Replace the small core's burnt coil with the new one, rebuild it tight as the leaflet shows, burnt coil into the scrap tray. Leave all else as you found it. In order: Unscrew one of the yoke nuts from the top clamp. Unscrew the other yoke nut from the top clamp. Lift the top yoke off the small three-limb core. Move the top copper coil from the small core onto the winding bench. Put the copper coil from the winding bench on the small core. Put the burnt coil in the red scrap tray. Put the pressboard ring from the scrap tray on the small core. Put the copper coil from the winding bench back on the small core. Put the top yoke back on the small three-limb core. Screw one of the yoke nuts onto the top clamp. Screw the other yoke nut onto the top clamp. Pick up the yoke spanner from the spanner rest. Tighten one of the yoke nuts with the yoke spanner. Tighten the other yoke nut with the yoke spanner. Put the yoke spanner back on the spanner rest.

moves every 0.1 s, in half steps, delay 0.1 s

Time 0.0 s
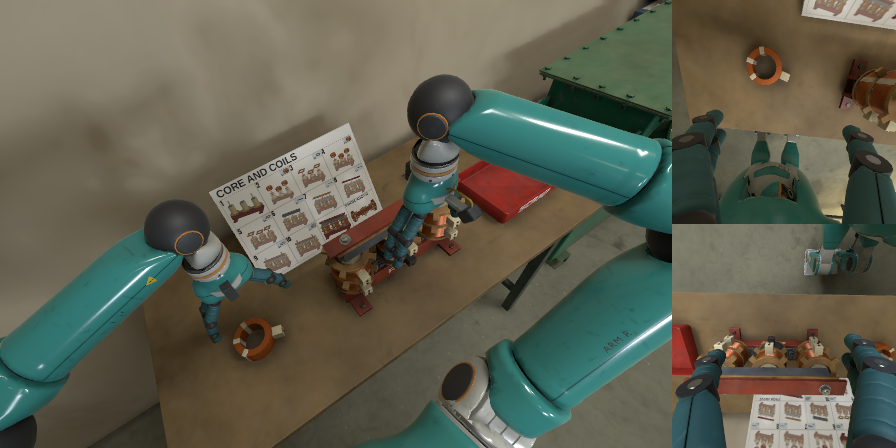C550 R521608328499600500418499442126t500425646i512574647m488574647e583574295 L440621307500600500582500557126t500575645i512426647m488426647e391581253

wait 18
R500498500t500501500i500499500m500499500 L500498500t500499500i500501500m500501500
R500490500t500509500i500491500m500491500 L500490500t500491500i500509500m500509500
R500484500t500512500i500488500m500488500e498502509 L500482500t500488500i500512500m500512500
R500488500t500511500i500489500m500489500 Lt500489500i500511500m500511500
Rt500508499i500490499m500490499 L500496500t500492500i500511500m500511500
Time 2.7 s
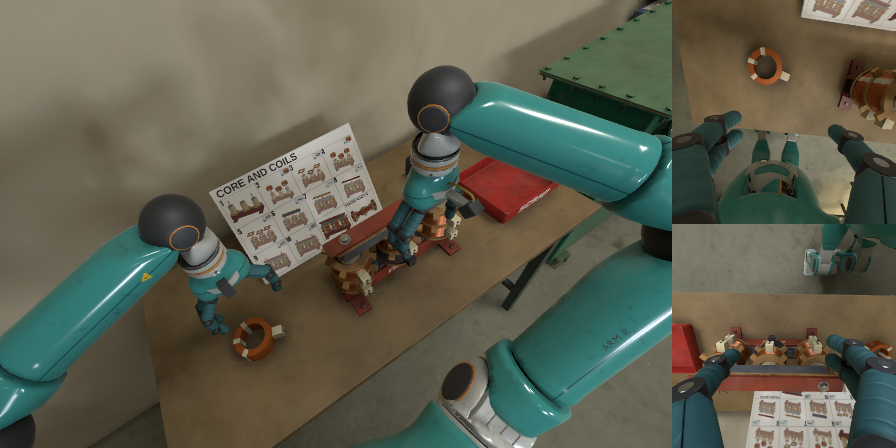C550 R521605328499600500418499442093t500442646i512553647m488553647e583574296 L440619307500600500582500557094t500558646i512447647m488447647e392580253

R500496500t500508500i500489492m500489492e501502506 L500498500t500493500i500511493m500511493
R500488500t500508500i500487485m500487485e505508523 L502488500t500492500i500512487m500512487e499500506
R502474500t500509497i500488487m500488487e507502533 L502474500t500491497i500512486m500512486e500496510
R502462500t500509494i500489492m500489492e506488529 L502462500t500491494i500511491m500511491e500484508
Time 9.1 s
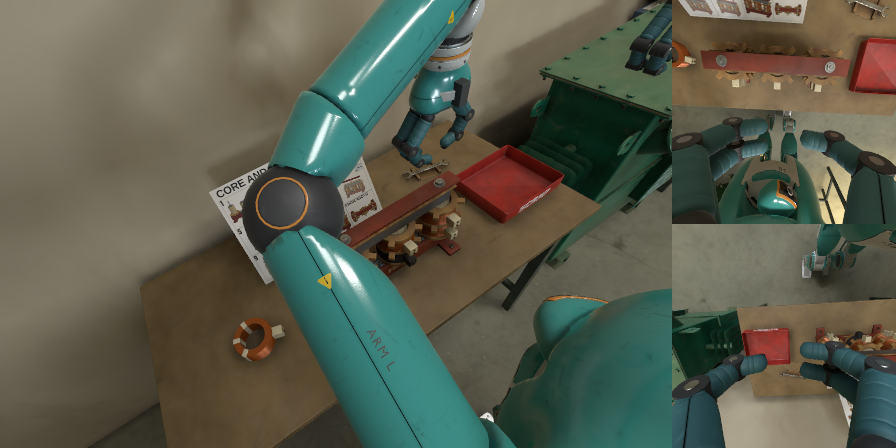C550 R608568366500600500415499448031t500475630i512523630m488523630e669536331 L526581349500600500585500552032t500525629i512476630m488476630e481550296

E628545
E615541
E587531
E552518
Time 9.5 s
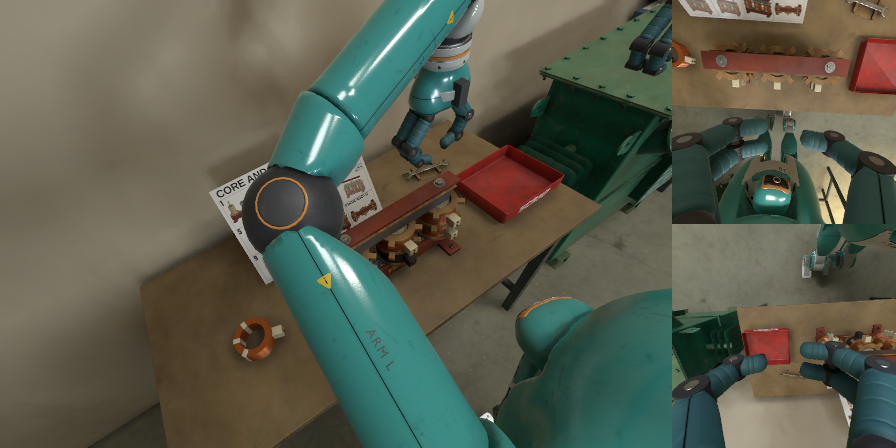C550 R608568366500600500415499448031t500475630i512523630m488523630e669536331 L526581349500600500585500552032t500525629i512476630m488476630e481550296

hold
hold
hold
hold
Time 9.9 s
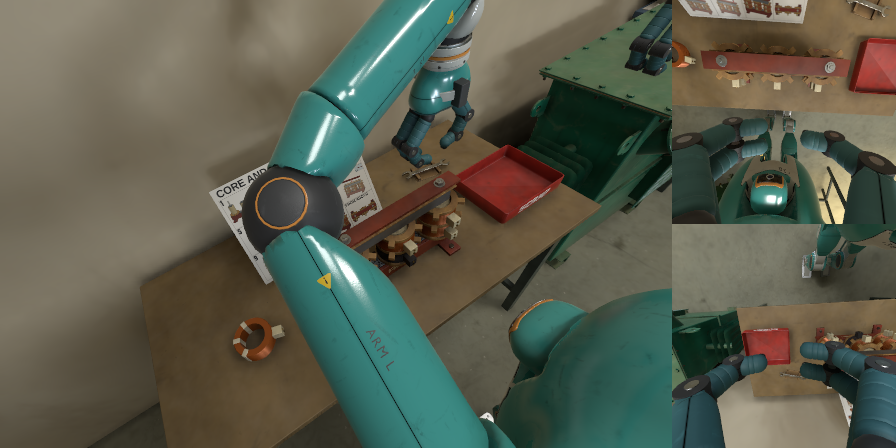C550 R608568366500600500415499448031t500475630i512523630m488523630e669536331 L526581349500600500585500552032t500525629i512476630m488476630e481550296

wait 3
L503500499
L507502500500504496500
L513504501501506491500e497500498
L518506502500508488500e494498494
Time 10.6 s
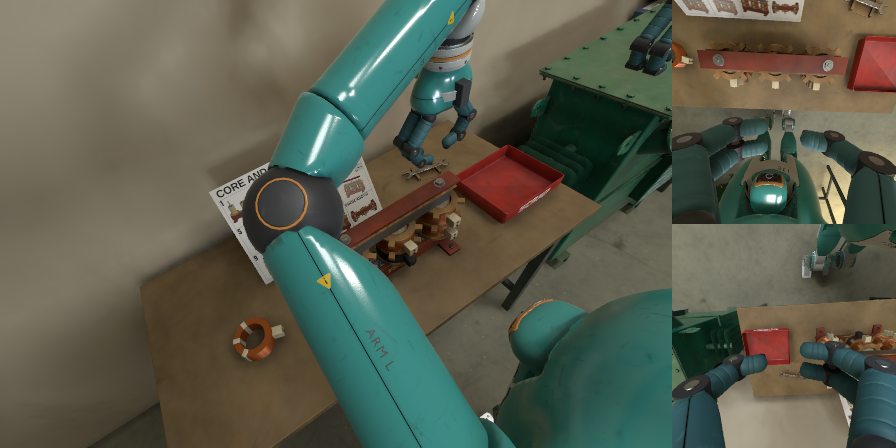C550 R608568366500600500415499448031t500475630i512523630m488523630e669536331 L528582349503600500586498551032t500525629i512476630m488476630e481551296

L524504499501510487500e496496495
L532508498502512482500e493500496
L539506498502514478500e493500496
L542506497502516473500e490504496
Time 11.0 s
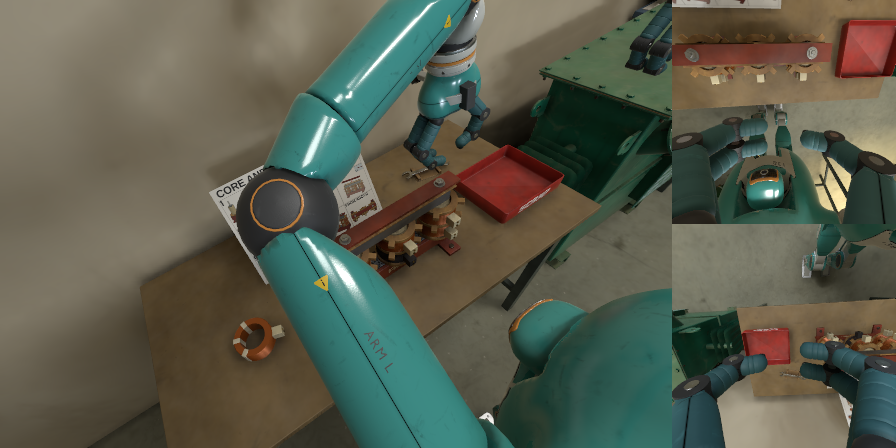C550 R608568366500600500415499448031t500475630i512523630m488523630e669536331 L534583349514599500589487544032t500525629i512476630m488476630e480550295

L547502496503518469500e489504495
L551500496504516467500e490500494
L556496497504516463500e487498490
L560488497506514459500e487498490
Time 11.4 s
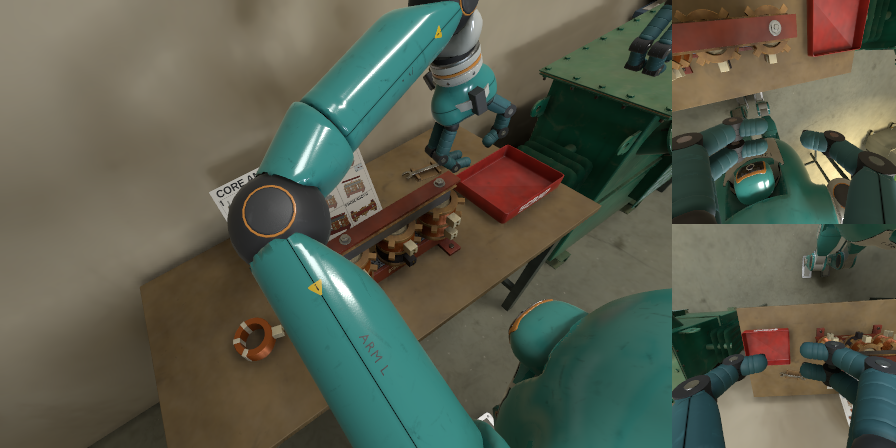C550 R608568366500600499415500448031t500475630i512523630m488523630e669536331 L545583348536593499589466532032t500525629i512476630m488476630e478551294

L559486499508512456500e481504489
L558478501509508454500e481504489
L556470504510504452500e485502491
L552462511511500451500e483498485
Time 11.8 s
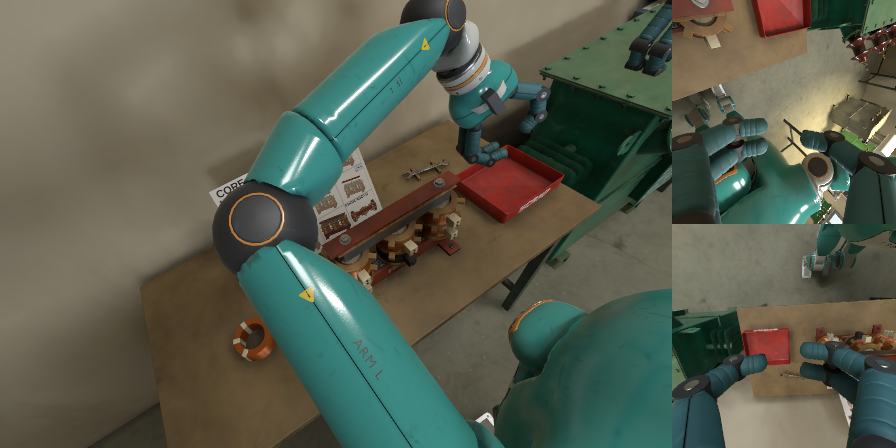C550 R608568366500600500415499448031t500475630i512523630m488523630e669536331 L558579348564577501575438522032t500525629i512476630m488476630e475551292

L545460518512494449500e479504485
L534456528512488449500e482502487
L521454539513480452500e481504486
L507454549514472455500e478504482
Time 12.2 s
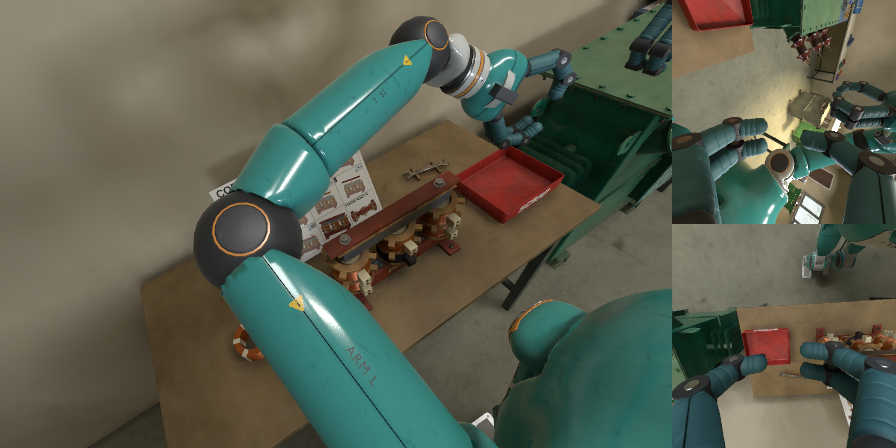C550 R608568366500600499415499448031t500475630i512523630m488523630e669536331 L567570352585552509550416519032t500525629i512476630m488476630e472550289

L492462559512464458500e477506481
L473470568510458461500e480504483
L453484577505450468500e478506482
L439498580500444474500e481502481
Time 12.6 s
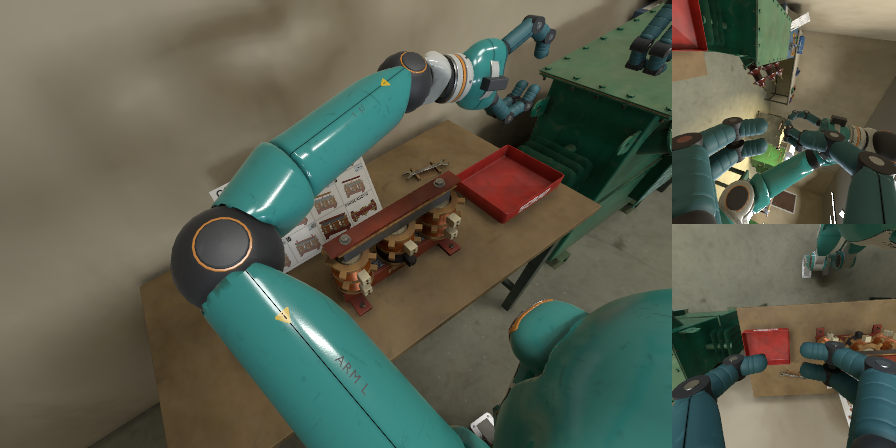C550 R608568366500600500415499448031t500475630i512523630m488523630e669536331 L565561367590520538513403520032t500525629i512476630m488476630e468551286

L431514578492440479500e488498485
L428532571481438481500
L429552562469438481500e498502499
L436572550460438480500e507498507
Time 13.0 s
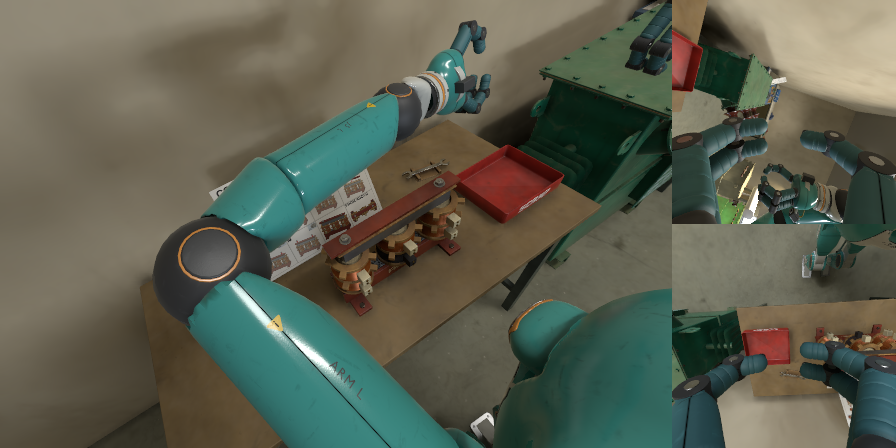C550 R608568366500600500415499448031t500475630i512523630m488523630e669536331 L550565384568513572487405529032t500525629i512476630m488476630e465551283

L442592533452438482500e513494510
L444602515448438485500e518492513
L439610496445440490500e519492514
L431610479446442500500e517490510
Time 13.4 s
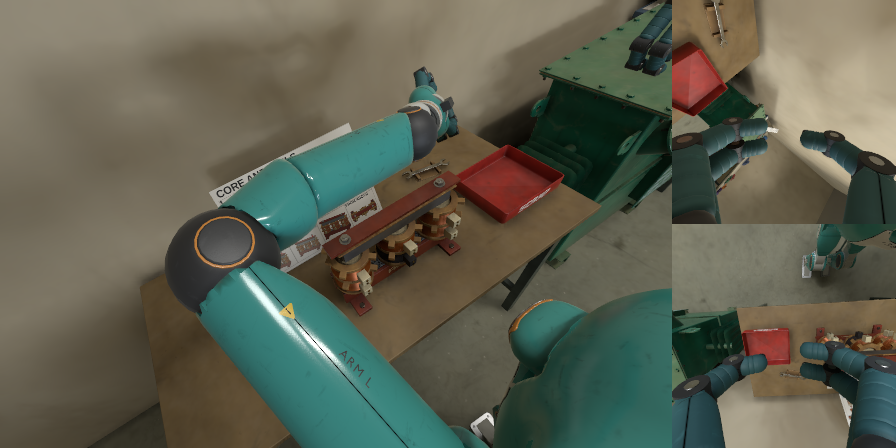C550 R608567366500600500415499448031t500475630i512523630m488523630e669536331 L536585391534536587458423548032t500525629i512476630m488476630e467551285

L414608464446444512500e513496510
L398586452448454524500e503498502
L392566446450472532500e489510495
L399544450454490533500e480516490
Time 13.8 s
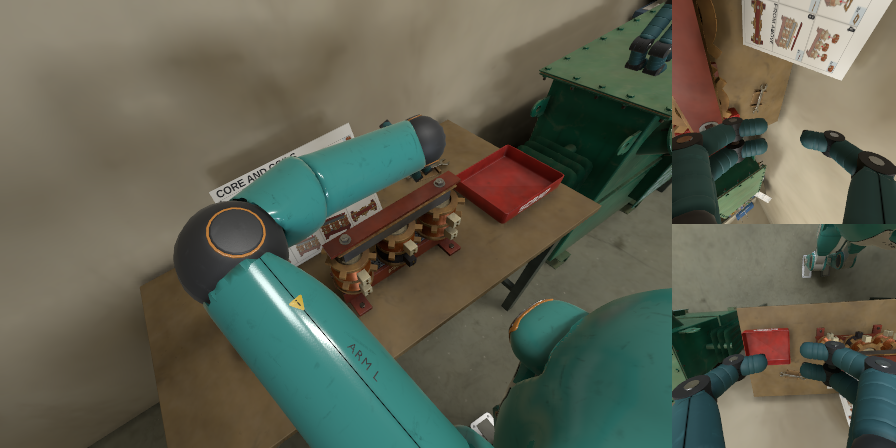C550 R608568366500600500415499448031t500475630i512523630m488523630e669536331 L519605384502565576446437556032t500525629i512476630m488476630e469550286

L414526457458500526500e480514487
L427518458460508520500e481514489
L438516455462512516500e481512486
L447512453463516510500e484510488
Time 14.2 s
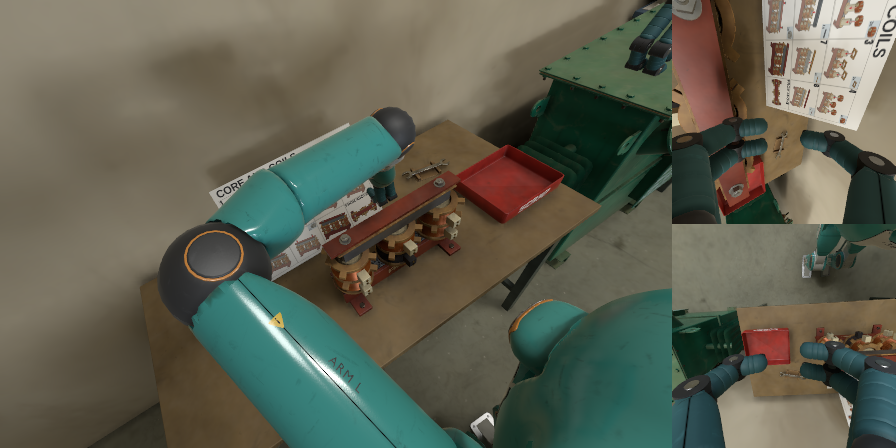C550 R608568366500600500415499448031t500475630i512523630m488523630e669536331 L498614372485586549458449576032t500525629i512476630m488476630e464554284

L455512454465518507500e482514487
L463510454467518503500
L470508453468518499500
L475502457471520498500
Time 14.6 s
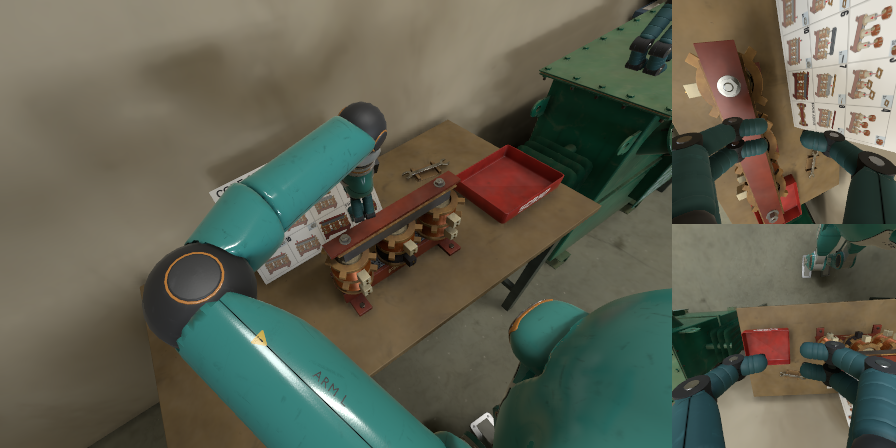C550 R608568366500600500415499448031t500475630i512523630m488523630e669536331 L489617361486595529471469591032t500525629i512476630m488476630e460556280

L478502459474520496500
L482502461475518494500
L486500466479518492500
L490500470482516491500
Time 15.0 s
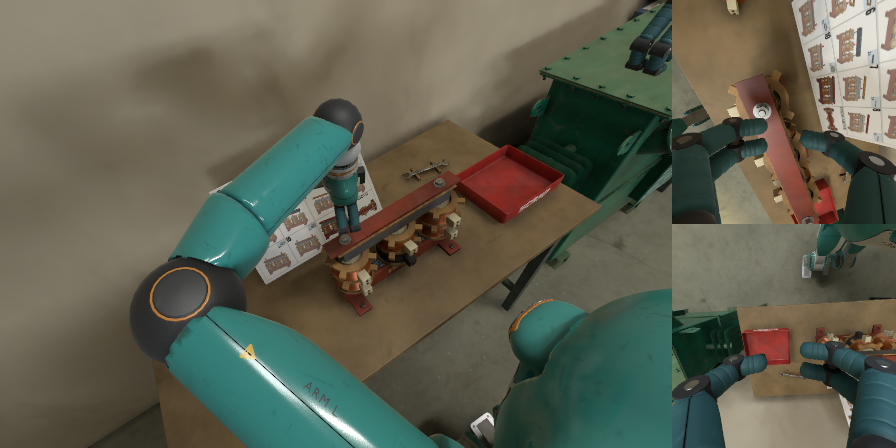C550 R608568366500600500415499448031t500475630i512523630m488523630e669536331 L485617352493599512485487598032t500525629i512476630m488476630e458557278

L492498474485514493500
L494498480487512494500
L494498482491510495500
L496500488493508496500
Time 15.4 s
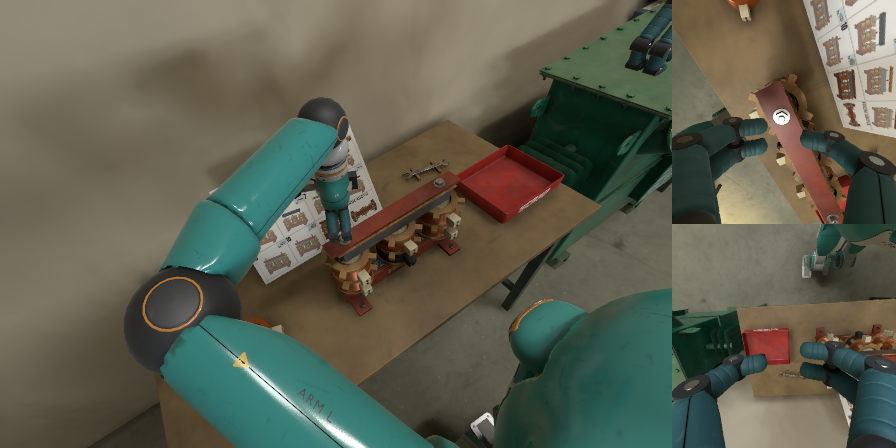C550 R608568366500600500415499448031t500475630i512523630m488523630e669536331 L484617347498600502495497600032t500525629i512476630m488476630e456558276

L498500492
L499500497498502499500
hold
hold
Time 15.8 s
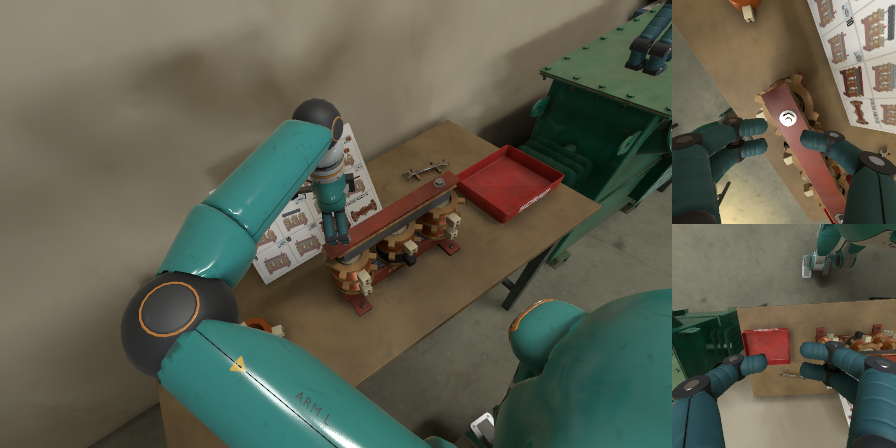C550 R608568366500600500415499448031t500475630i512523630m488523630e669536331 L483616345500600500498500600032t500525629i512476630m488476630e456559276

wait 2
R500498500500502500500
R502496501501504503500
R503492502501506506500
R506490501502508508500
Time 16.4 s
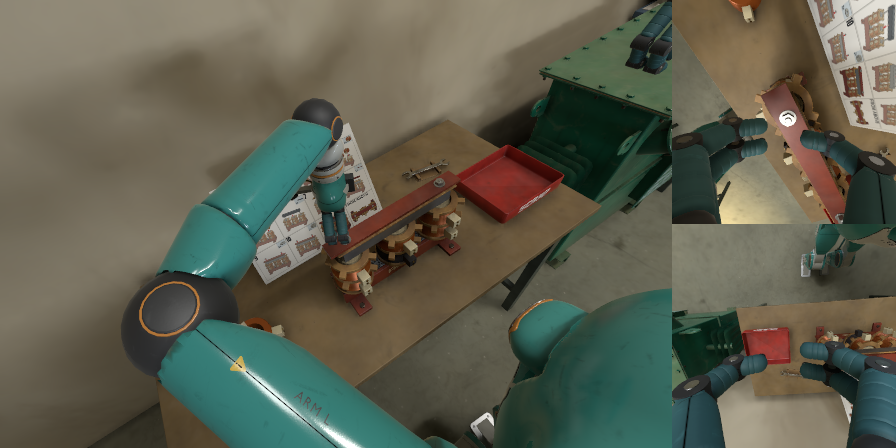C550 R608567366498600500414498450031t500475630i512523630m488523630e669536330 L483617345500600500498500600032t500525629i512476630m488476630e456559276

R508486502504512509500
R508484502504514509500
R510482504502516513500e515512495
R510480504502518515500e519514495
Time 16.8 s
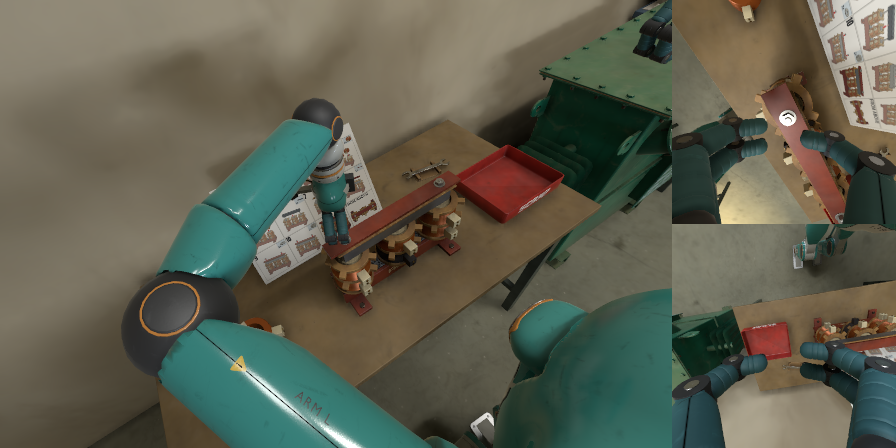C550 R609564366491600503410493458031t500475630i512523630m488523630e672538331 L483616345500600500498500600032t500525629i512476630m488476630e456559276

R511476505501520517500e520520498
R511474505501520517500e521522501
R511478505500522519500e520526505 L501502498
R511474505500524523500e522528506
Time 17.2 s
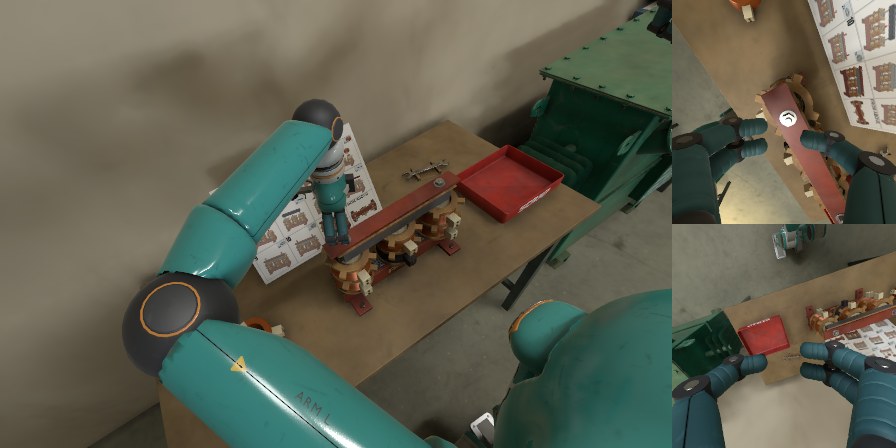C550 R611559367479598506406481471031t500475630i512523630m488523630e676542330 L483617345500600500498500600032t500525629i512476630m488476630e455559276

R510476506497526524500e520530510
R509478508494526525500e515532514
R507480511490530524500
R501488517484534526500
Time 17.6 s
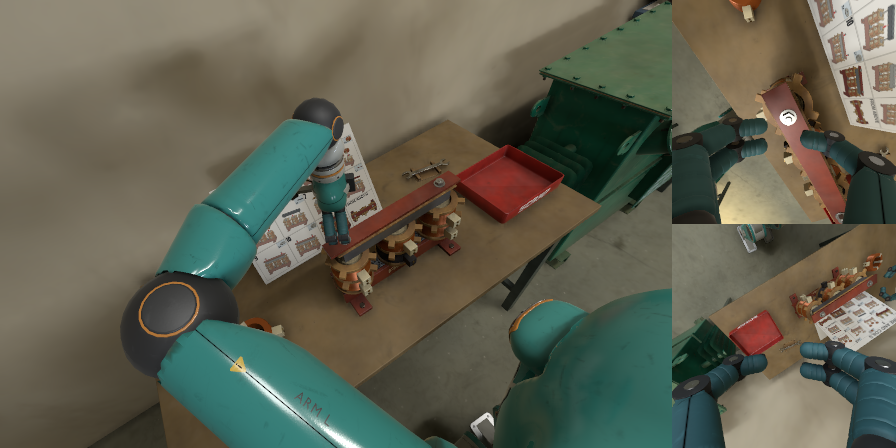C550 R613553369463592509407463491031t500475630i512523630m488523630e681549332 L483616345500600500498500600032t500525629i512476630m488476630e456559276

R495494523477538526500
R487502529471542524500
R475510534464546520500e488532539
R462518535460546515500
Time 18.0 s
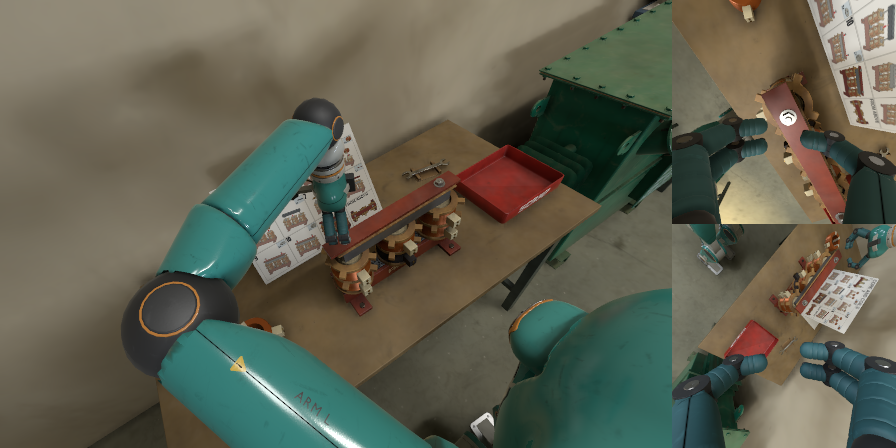C550 R612552374448585506418449525031t500475630i512523630m488523630e681558340 L483616345500600500498500600032t500525629i512476630m488476630e455559276

R448522536458548512500
R440528536454548507500
R435530530454546502500e459520548
R426532525455546496500e450512547
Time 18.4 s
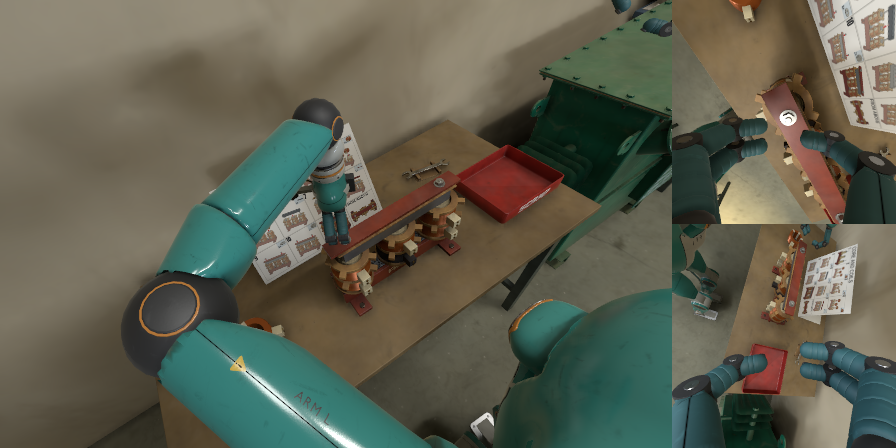C550 R601557382443582497437459566031t500475630i512523630m488523630e674565352 L483616345500600500498500600032t500525629i512476630m488476630e455559276

R420536519459548491500e447508545 L500500500
R415542516459548487500e445508544
R416544512462548486500e445502537
R416552507463548480500e438504537
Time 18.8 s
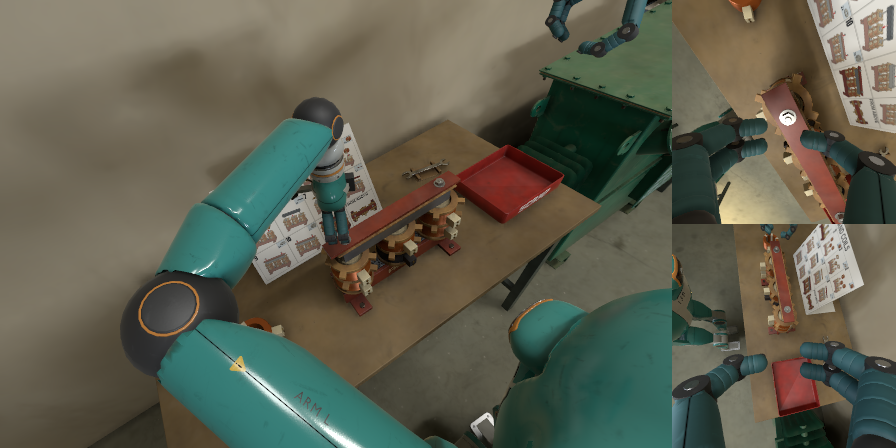C550 R584566386447584489464489593031t500475630i512523630m488523630e662567362 L483616345500600500498500600032t500525629i512476630m488476630e456559276

R418554504467548477500e439498531
R420560500471548475500e439496526
R425562496476548474500e439498523
R431566493479548473500e440504522
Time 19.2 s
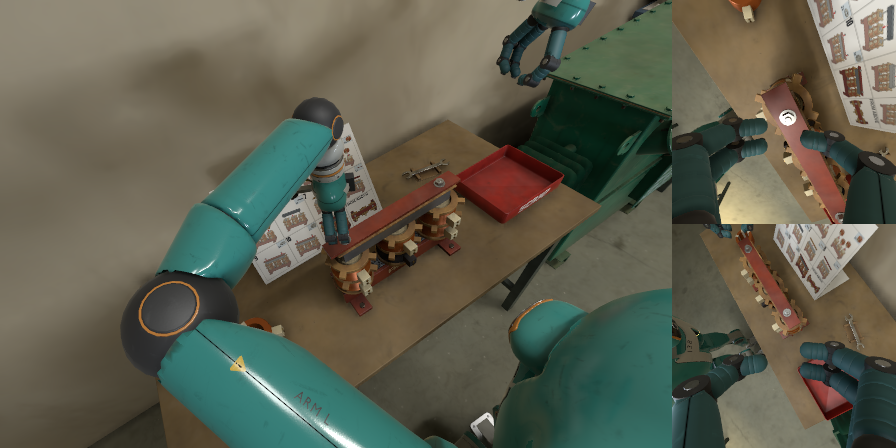C550 R567578386458590485499516599031t500475630i512523630m488523630e649567369 L483616345500600500498500600032t500525629i512476630m488476630e456559276

R438564490483548473500e443498517
R444564489488546474500e445496513
R447560486492544474500e447494510
R453558488496542476500e448496508
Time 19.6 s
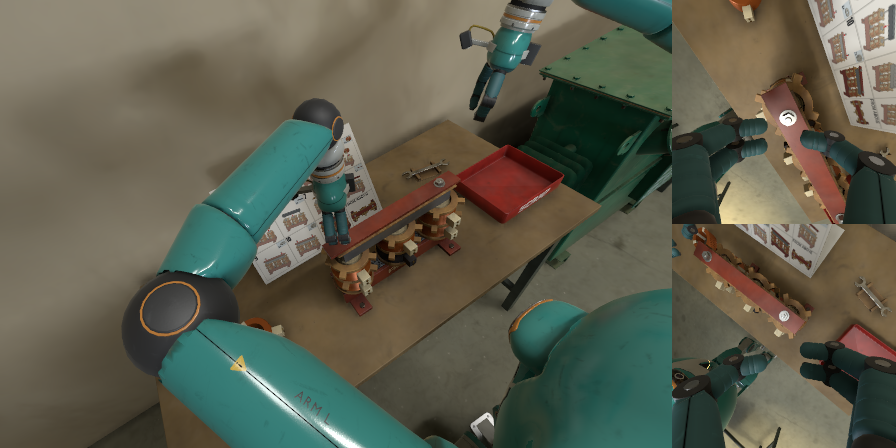C550 R554592384472595486536524590031t500475630i512523630m488523630e636567372 L483617345500600500498500600032t500525629i512476630m488476630e456559276

R459556487499540478500e452496506
R465552488501536479500e457490502
R470546488503534480500
R474540489505532484500
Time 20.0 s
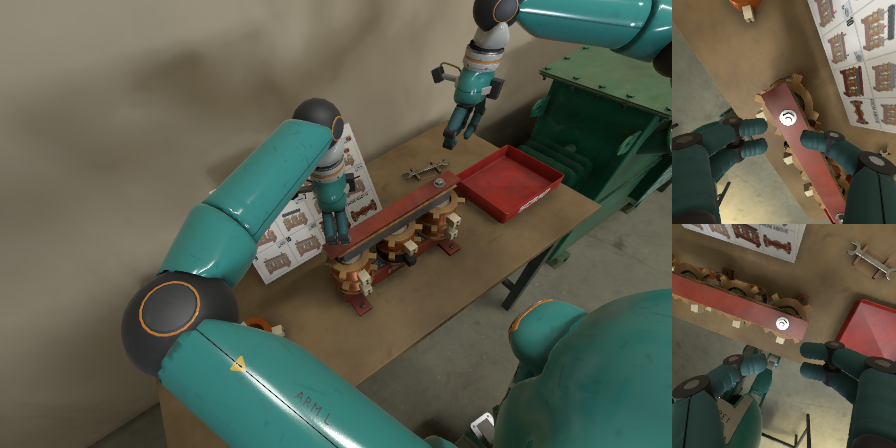C550 R546604382486598490563517576031t500475630i512523630m488523630e625566374 L483616345500600500498500600032t500525629i512476630m488476630e456559276

R477538491506528487500e465496500
R482532491506524487500e472490497
R485528493506522490500e473492498
R489524495505518491500e478496498
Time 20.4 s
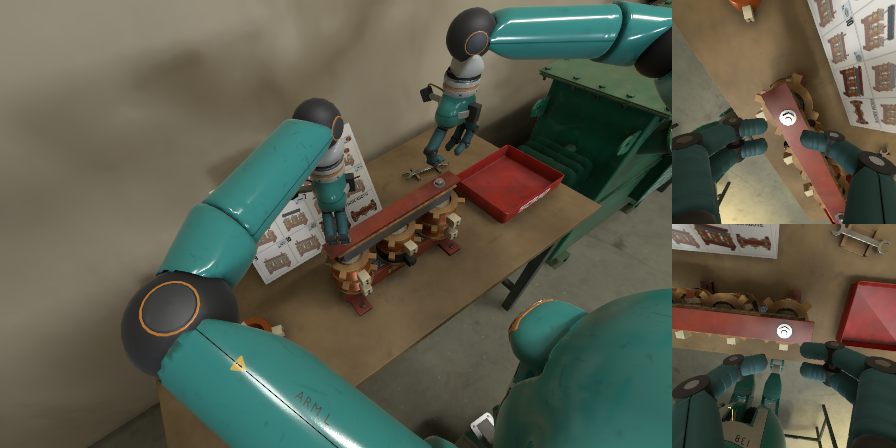C550 R542611380494600495577508563031t500475630i512523630m488523630e618564373 L483616345500600500498500600032t500525629i512476630m488476630e456559276

R490520496504514493500
R492512498505512496500
R497512498504508498500
R498506499501504498500
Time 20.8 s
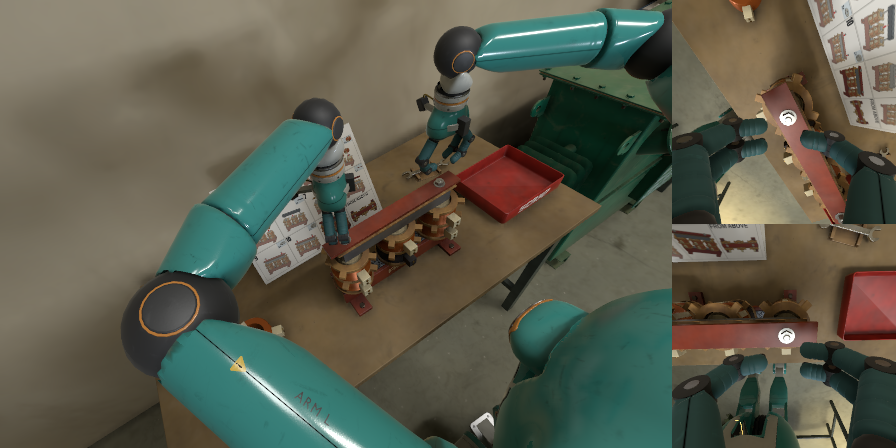C550 R540616379499600500585501553031t500475630i512523630m488523630e613564373 L483616345500600500498500600032t500525629i512476630m488476630e456559276

hold
hold
hold
R502522501 L502520504
R503542502 L506538509
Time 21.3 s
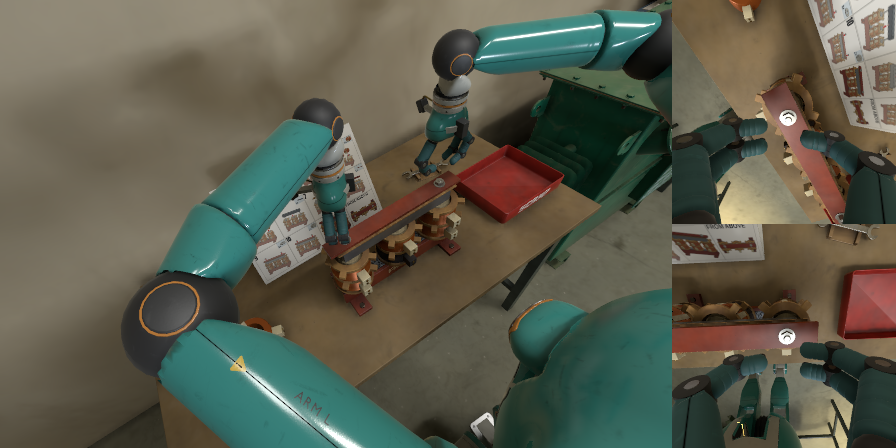C550 R540616379500600500585500552031t500475630i512523630m488523630e613564373 L483616345500600500498500600032t500525629i512476630m488476630e456559276

R505550503503500499500 L506546509
R503542502 L505538508
R502532501500500500500 L503530502
R500526500e502506501 L503526499
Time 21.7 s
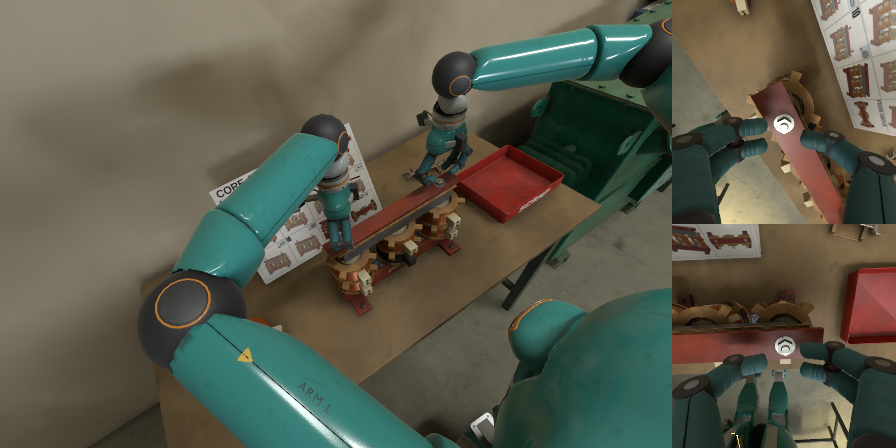C550 R540626380500600501585499552031t500475630i512523630m488523630e614568374 L484625347500600500498500600032t500525629i512476630m488476630e456563278

R500524500 L500522500
R500520500 L499520502
R500514500 L500514500498500499500
hold
